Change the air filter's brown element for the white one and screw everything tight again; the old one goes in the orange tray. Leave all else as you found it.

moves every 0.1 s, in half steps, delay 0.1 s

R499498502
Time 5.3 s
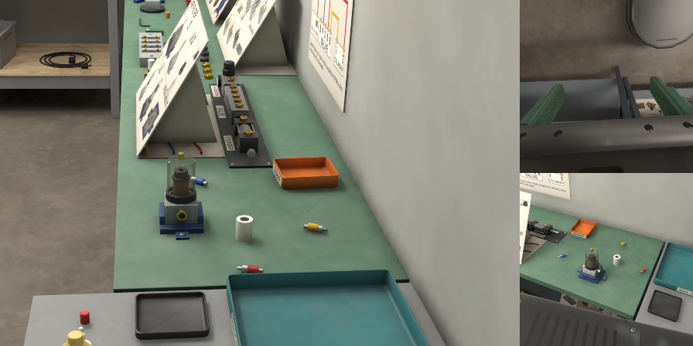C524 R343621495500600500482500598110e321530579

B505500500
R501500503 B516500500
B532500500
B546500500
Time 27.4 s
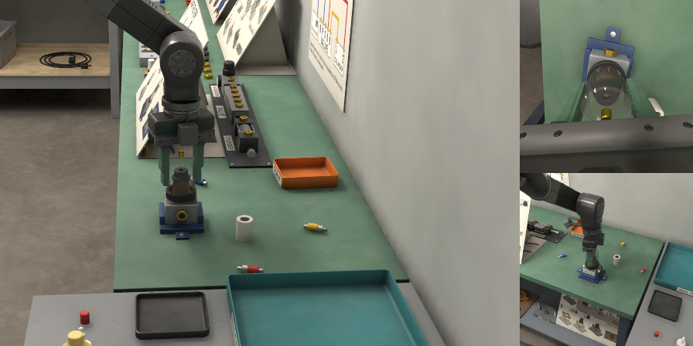C524 R469663605500600500586500550050e402541615

R497500501500388500500
R497500501500388500500
R497500501500388500500
R497500501500388500500
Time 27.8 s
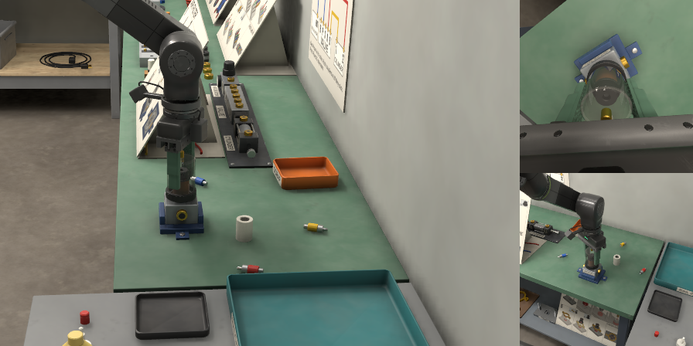C524 R469663605500600500511500599050e402541615

R497500501500388500500
R497500501500390500500
R497500501500390500500
R497500501500388500500
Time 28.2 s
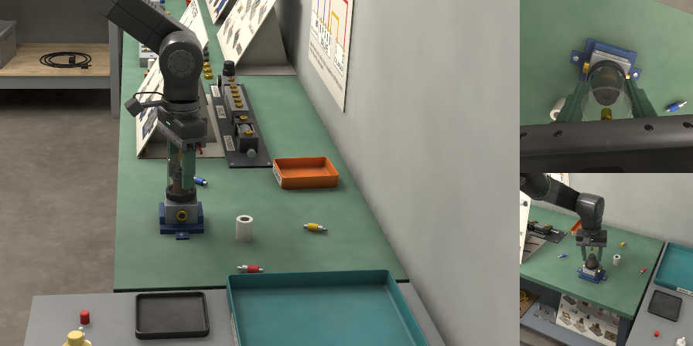C524 R469663605500600500442500582050e402540615

R497500501500388500500
R497500501500388500500
R497500501500388500500
R497500501500388500500
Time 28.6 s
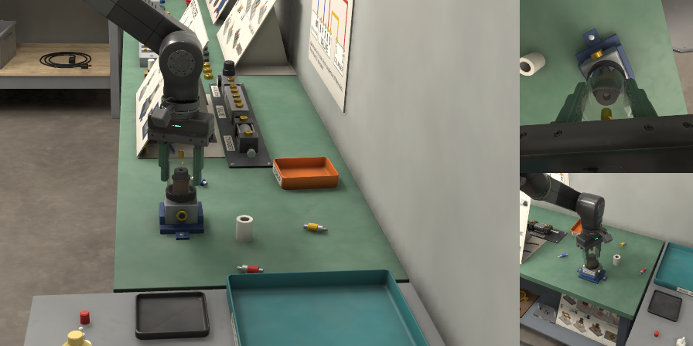C524 R469663605500600500400500502050e402540615

R497500501500388500500
R497500501500412500500
R497500501500458500500
hold
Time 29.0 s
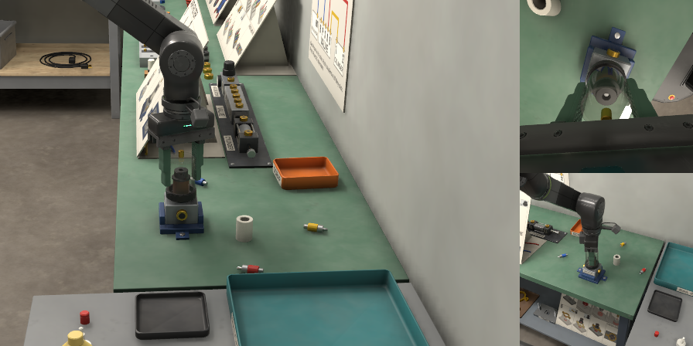C524 R469663605500600500416500445050e402541615

hold
R497500501500500500511
hold
hold
hold
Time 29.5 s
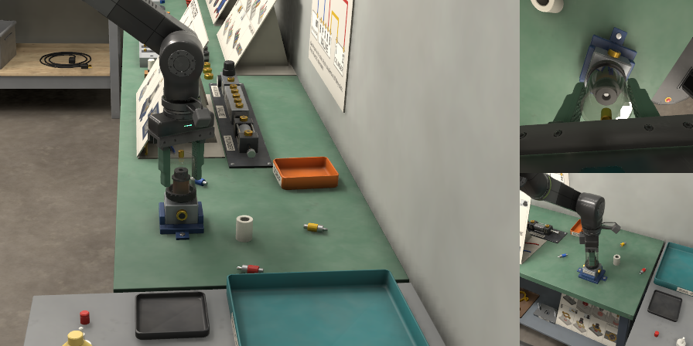C524 R469663605500600500417500444061e402541615

R498498499500508500500
R498498499500546500500
R498498499500588500500
R497498501500608500500
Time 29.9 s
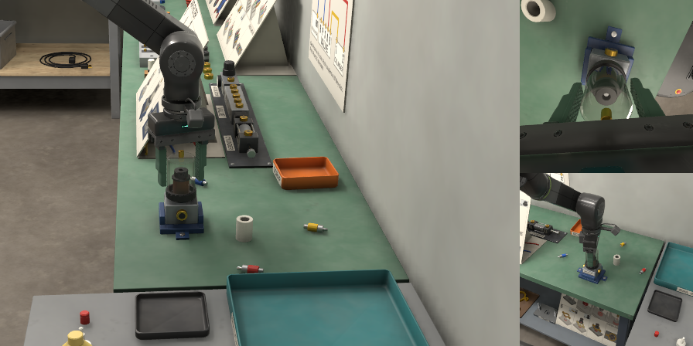C524 R469663605500600500406500465061e402541615

R497498501500610500500
R498498499500610500500
R498500499500612500500
R498500499500612500500
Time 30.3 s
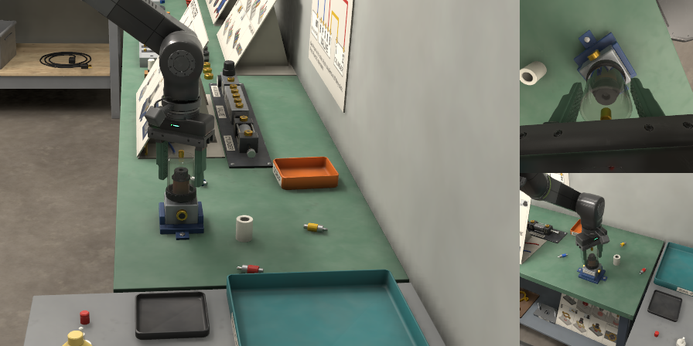C524 R469663605500600500411500545061e402541615

R497498501500612500500
R497498501500612500500
R498498499500612500500
R498498499500612500500
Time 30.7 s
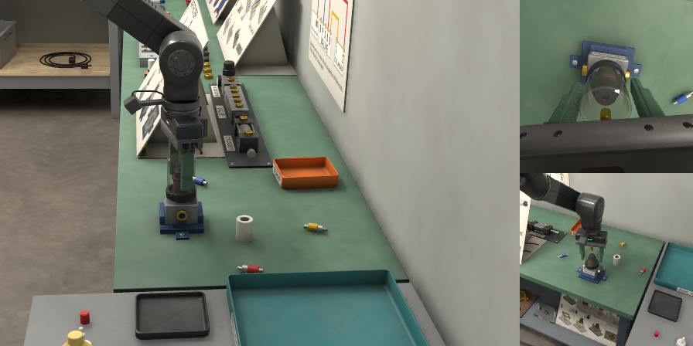C524 R469663605500600500484500599061e402541615

R498498499500612500500
R497500501500610500500
R497500501500610500500
R498498499500612500500
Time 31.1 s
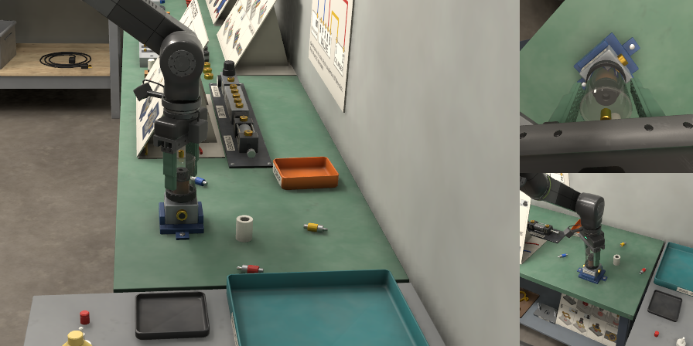C524 R469663605500600500553500585061e402541615

R498498499500612500500
R498498499500612500500
R497498501501612498500
R497498501501612498500
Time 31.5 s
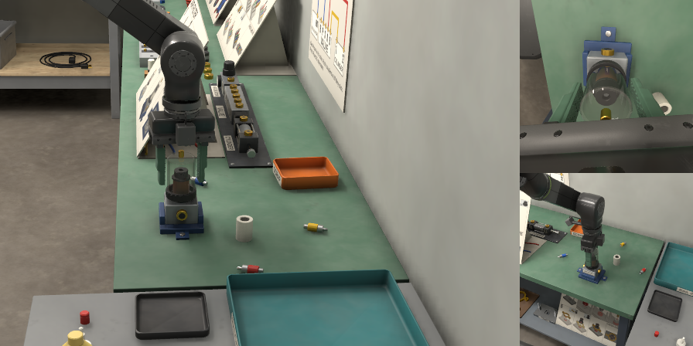C524 R469663605499600500598501517061e402541615

R497498501500612500500
R498500499500612500500
R498500499500610500500
R498498499500610500500
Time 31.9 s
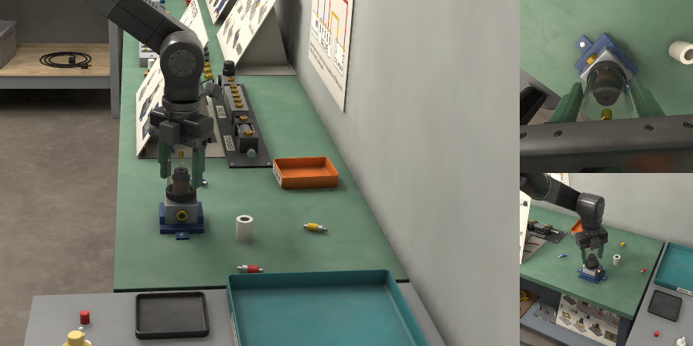C524 R469663605500600500573500431061e402541615

R498498499500604500500
R497498501500566500500
R497498501500524500500
hold
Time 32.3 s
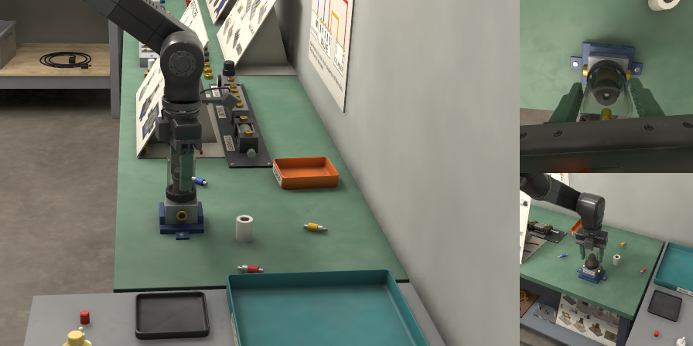C524 R469663605499600500531501405061e402541615

hold
R498498499498500499460
R498500499498500499460
R497500501501500498460
R498498499501500498460
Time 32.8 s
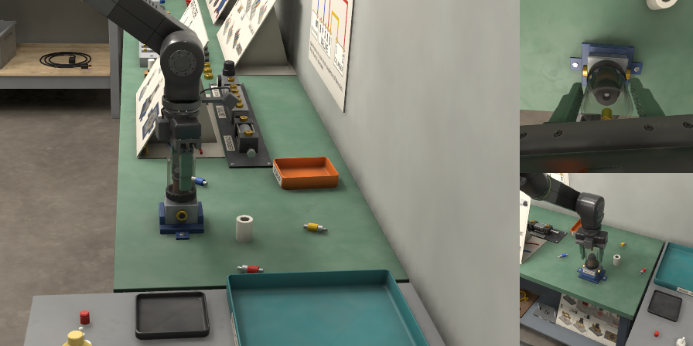C524 R469663605500600500530500405055e402541615

R497498501500500500490
R497498501500500500490
R497498501500492500490
R497498501500456500500
R497498501500416500500
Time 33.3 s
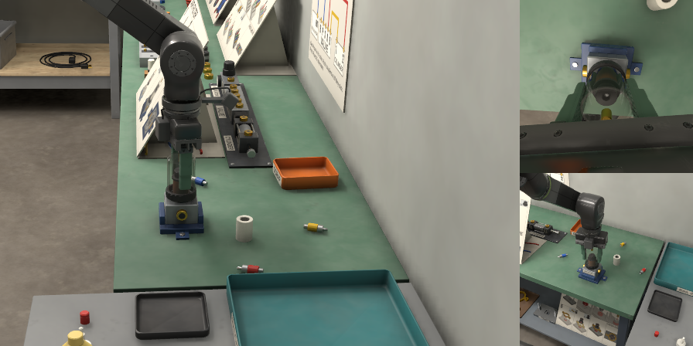C524 R469663605500600500532500405050e402541615

R497498501500398500500
R497498501500394500500
R497498501500394500500
R497498501500394500500
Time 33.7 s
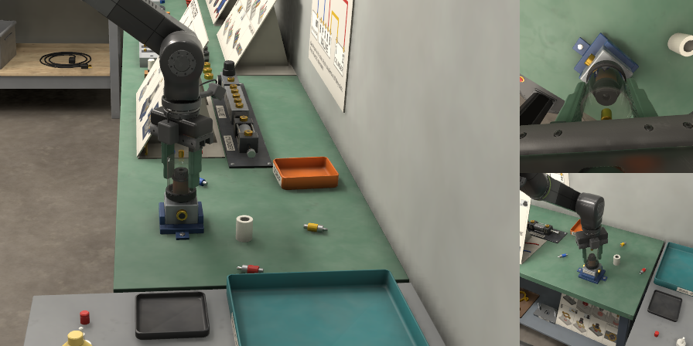C524 R469663605500600500585500448050e402541615

R497498501500394500500
R497498501500394500500
R497498501500394500500
R498498499500392500500
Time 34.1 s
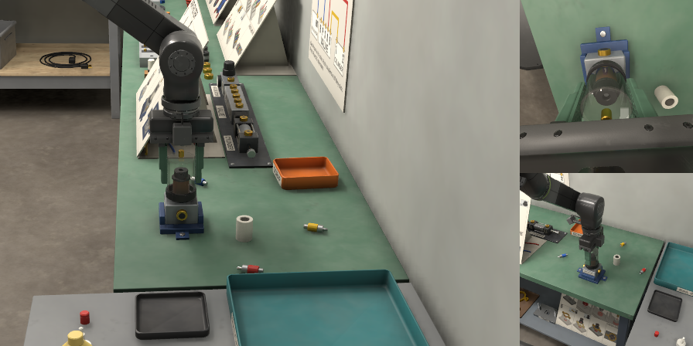C524 R469663605500600500597500524050e402540615

R498498499500392500500
R497498501500394500500
R497498501500394500500
R497498501500394500500
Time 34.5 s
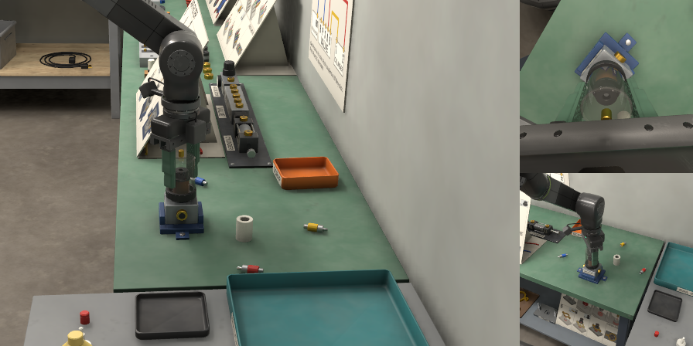C524 R469663605500600500551500586050e402540615

R497498501500394500500
R497498501500394500500
R497498501500394500500
R497498501500394500500
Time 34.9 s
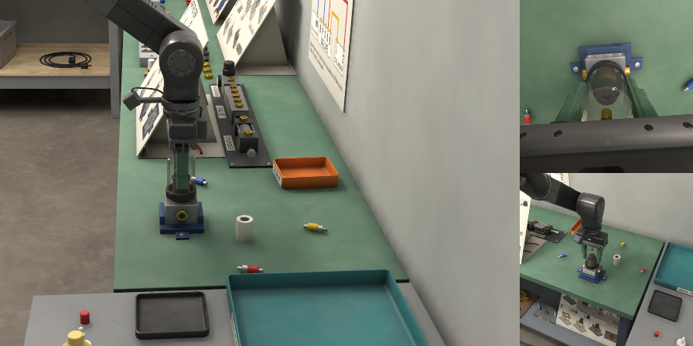C524 R469662605500600500475500597050e402540615

R497498501500394500500
R497498501500392500500
R497498501500392500500
R497498501500394500500
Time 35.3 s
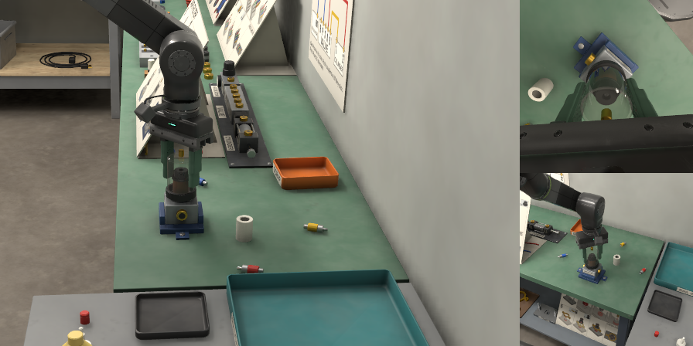C524 R469662605500600500413500550050e402540615

R497498501500394500500
R497498501500398500500
R497496501500422500500
R497496501501448498500
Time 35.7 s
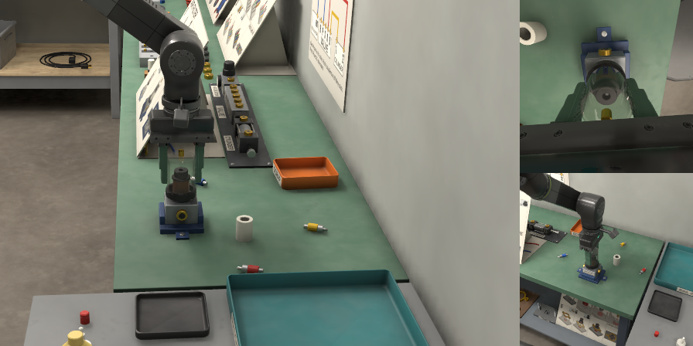C524 R469662605500600500403500474050e402540615

R497494501501466498500
R497492501500474500500
R497494501500484500500
R500496500
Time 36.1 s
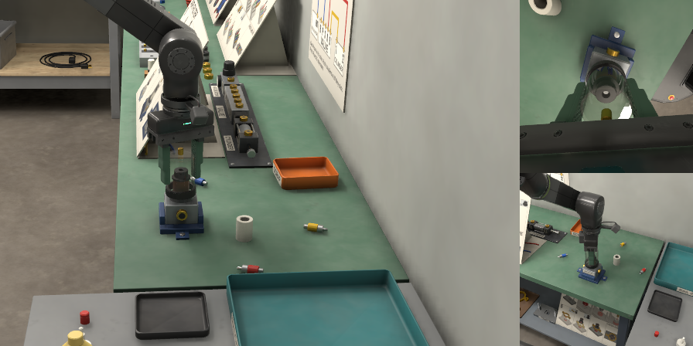C524 R469661605500600500416500446050e401540615

R498498499500500500500
R498498499
R498494499
R498476499
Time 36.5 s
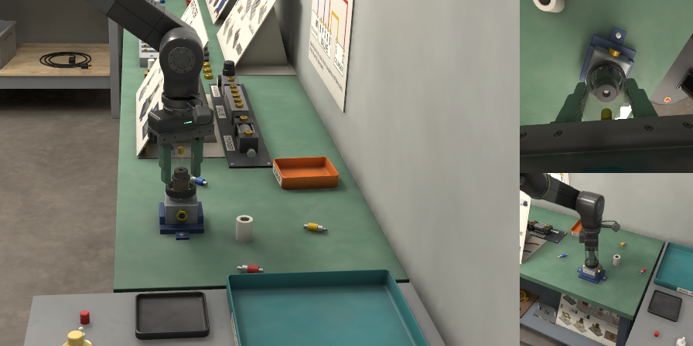C524 R469661605500600500417500444050e401540615

R498454499500502500500
R498434499500516500500
R498426493500532500500
R499440470500538500500
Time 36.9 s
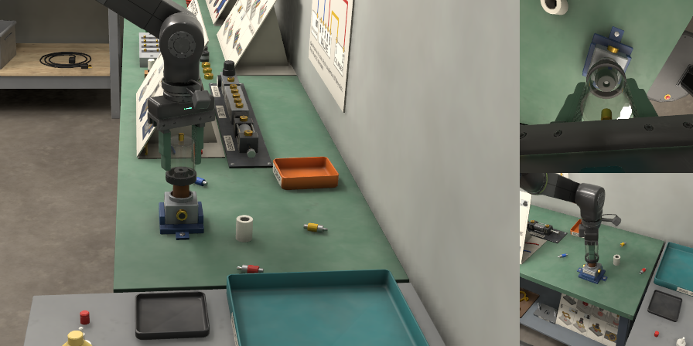C524 R469653605500600500414500448050e396537614

R500464444500538500500
R503488422500538500500
R502508406500540500500
R503528405500540500500
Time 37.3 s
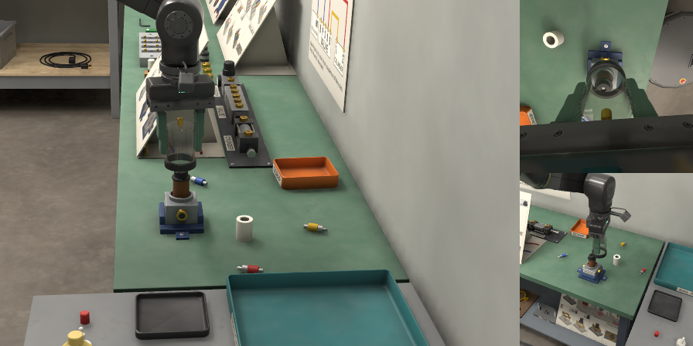C524 R469644594500600500403500474050e392536610

R502542413498538499500
R502562428498538499500
R500576444498538499500
R499586463500538500500
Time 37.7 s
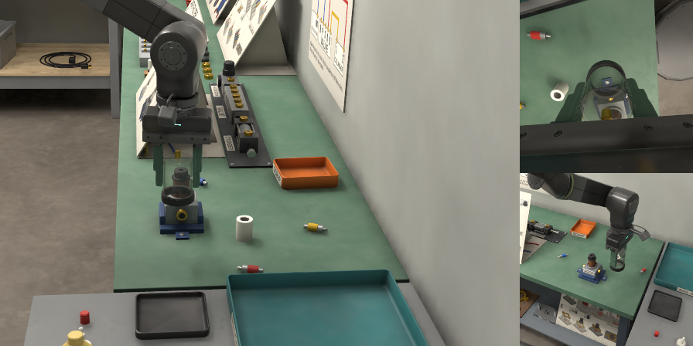C524 R470653575500600500400500504050e400540602

R497586480500540500500
R497574490498540499500
R498556499498536499500
R497536501500522500500
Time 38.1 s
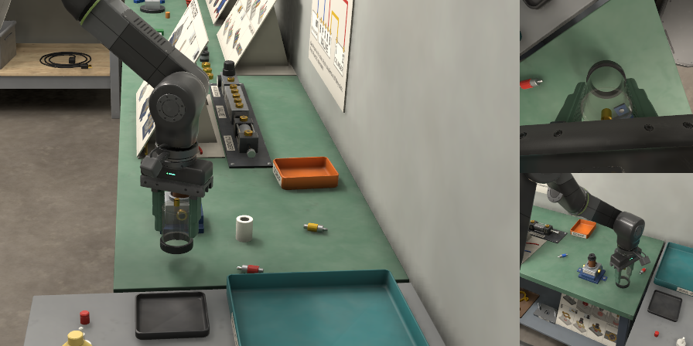C524 R470671570500600500406500533050e411547598

R497520501
R497508501
hold
hold
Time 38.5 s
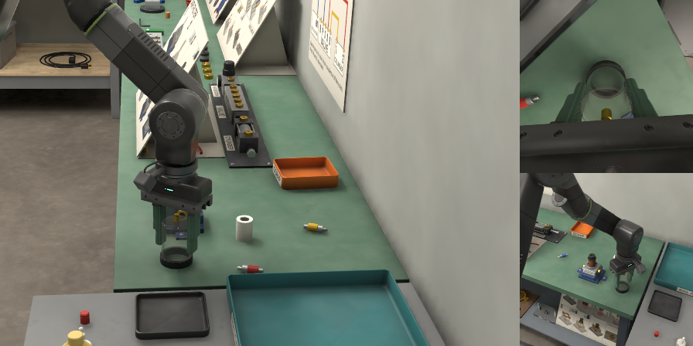C524 R470677570500600500409500542050e414550597

R499502502500500500516
hold
hold
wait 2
R497496501
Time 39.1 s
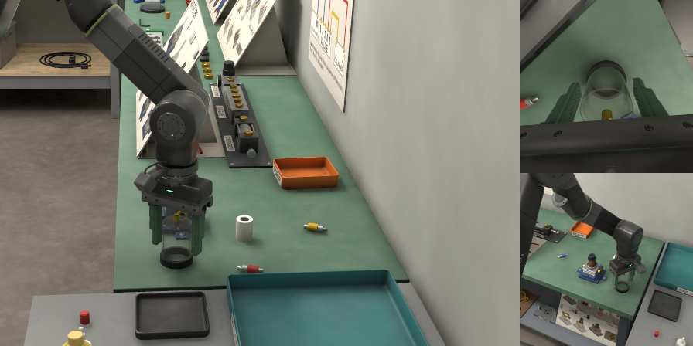C524 R470678570500600500409500542066e415550597

R497484501498508499500
R497462501498524499500
R497436501500534500500
R497416501500538500500
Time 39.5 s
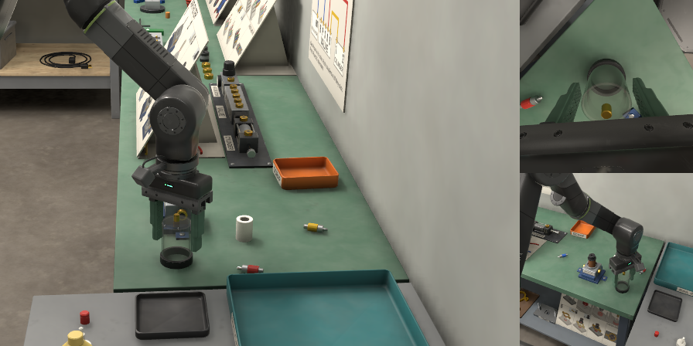C524 R470674570500600499413500549066e412548598

R498412512500540500500
R497422531500540500500
R496442554500538500500
R494460577500538500500
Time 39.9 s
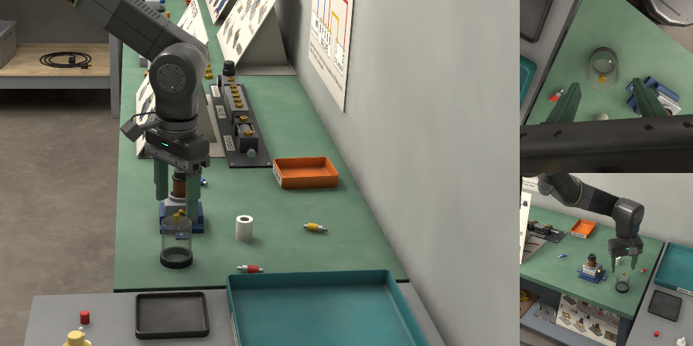C524 R470657573500600500431500572066e402541601

R494476592500538500500
R494488598500538500500
R494500594502538501500
R493510585502540501500
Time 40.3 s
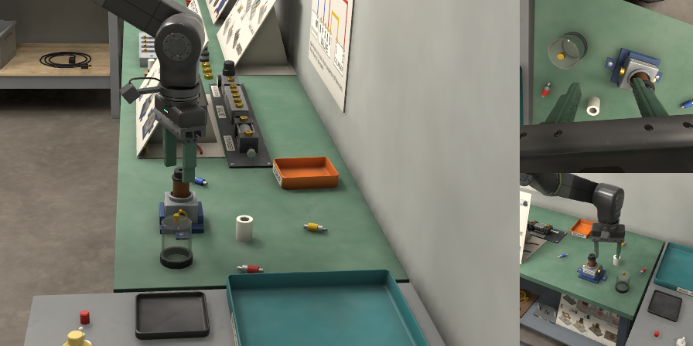C524 R469651594500600499457501590066e396537611

R494526564500540500500
R497544535501538498500
R499548513503538499500
R499538504502538501500
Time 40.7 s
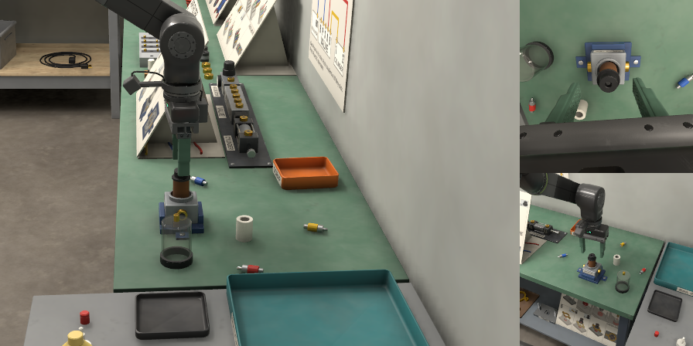C524 R469656605500600499482501598066e398539615

R497520501500530500500
R496508499
R498500499501504498500
hold
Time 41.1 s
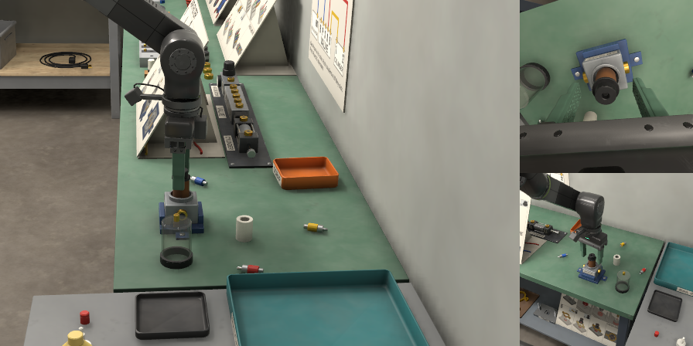C524 R469662605499600499503501600066e402540615

hold
R498498499500500500460
R498498499500500500460
R497498501500500500460
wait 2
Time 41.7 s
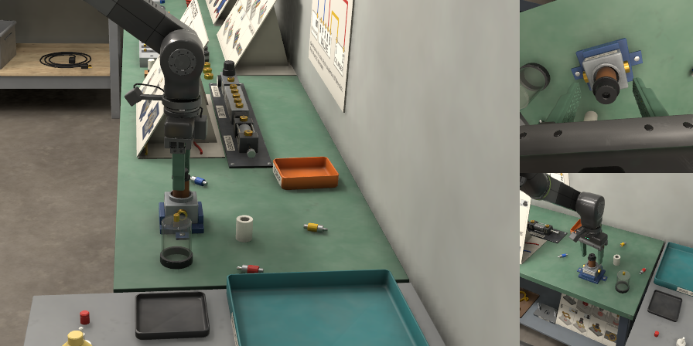C524 R469662605500600500503500600066e402540615

R498498499500500500460
R497498501500500500467
hold
R497498501500476500500
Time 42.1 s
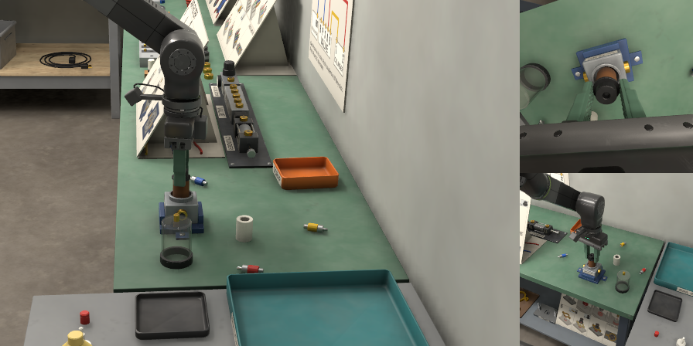C524 R469662605500600500503500600033e402540615

R497498501500436500500
R497498501500408500500
R497498501500400500500
R497498501500400500500
